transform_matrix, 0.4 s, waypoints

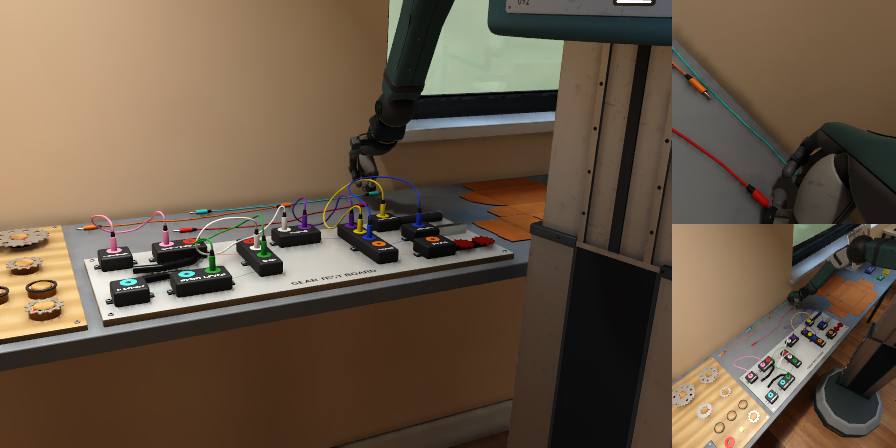R -124 -644 39, -8 -5 -99, -21 -98 7, 7, tips 18 31 107, 18 63 108, 6 43 74. Base. Camera 786 489 426, -57 -77 -31, -81 59 2
matrix: 0.975 -0.208 -0.083 -0.124 -0.213 -0.976 -0.055 -0.644 -0.070 0.071 -0.995 0.039; gripper: 0.007; thumb: 0.018 0.031 0.107; index: 0.018 0.063 0.108; middle: 0.006 0.043 0.074
base: 0.000 0.000 0.000

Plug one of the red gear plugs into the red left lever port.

matrix: 0.976 -0.195 -0.092 -0.122 -0.201 -0.978 -0.055 -0.646 -0.079 0.072 -0.994 -0.001; gripper: 0.008
